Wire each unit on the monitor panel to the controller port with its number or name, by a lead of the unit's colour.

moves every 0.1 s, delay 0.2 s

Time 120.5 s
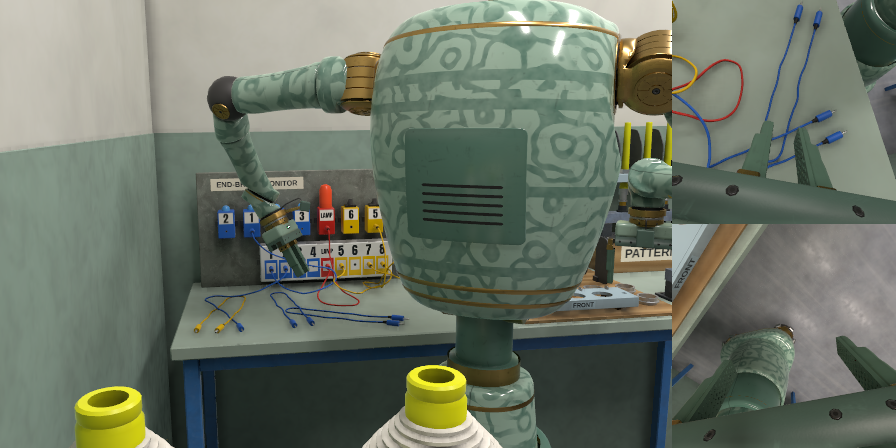C509 R660582565499600500590501456110e689522499 L482587617546587483462502407024e446482581

L506517473500541500500
L506524471500540500500
L505528473500532501500
L504527483500516501500e513517513
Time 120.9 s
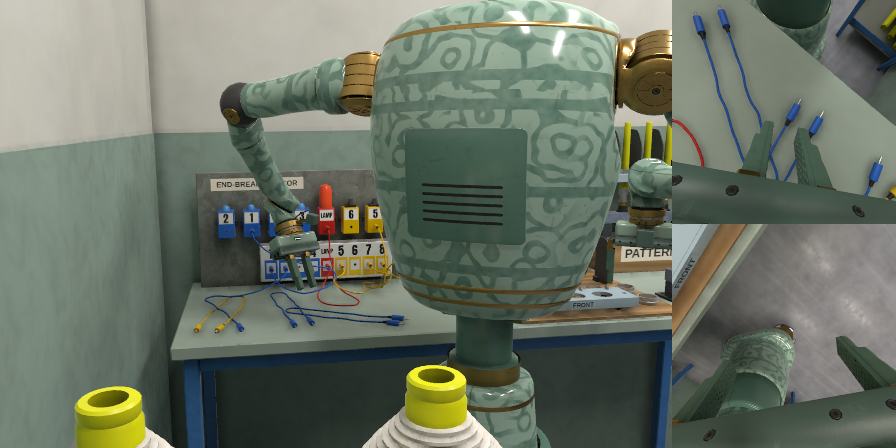C509 R660582565499600500590501456110e689522499 L484594606527587460415502447024e451485590

L502520492
L500510497500500500500
hold
hold
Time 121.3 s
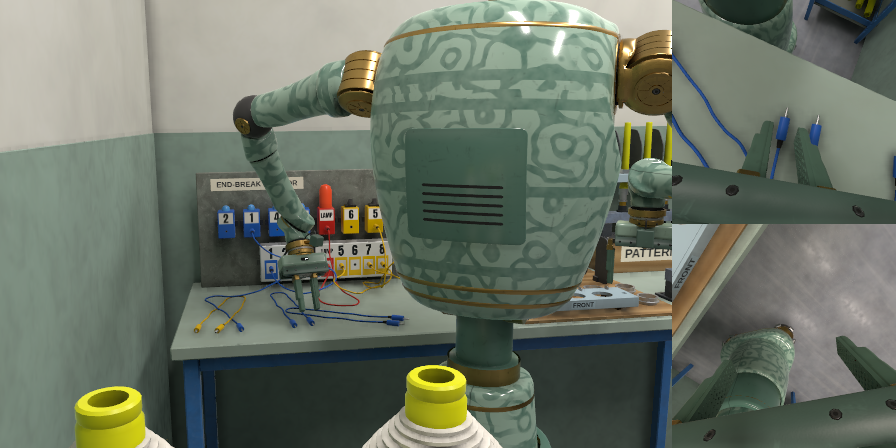C509 R659582565499600500590501456110e689523499 L486604599517587454406501466024e457492596

L500503498499501500500
L500508497498503500500
L500511497
L500511498
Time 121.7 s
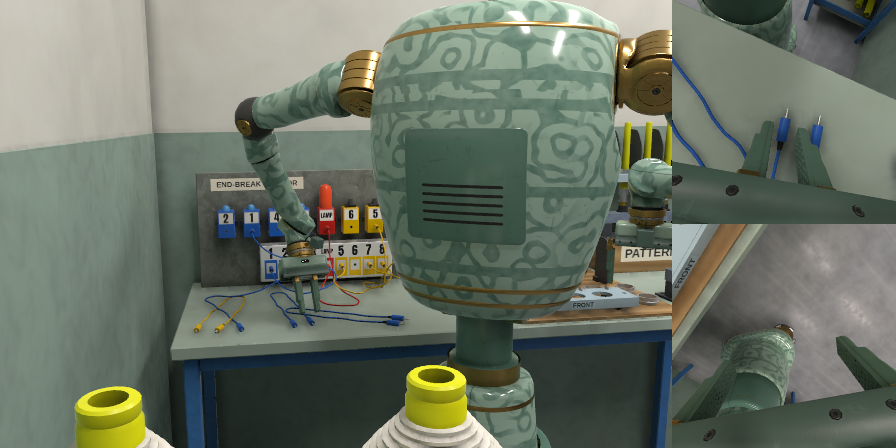C509 R660582565499600500590501456110e689522499 L486605599516587453405500468024e457493597

L500509498
L500506499
hold
hold
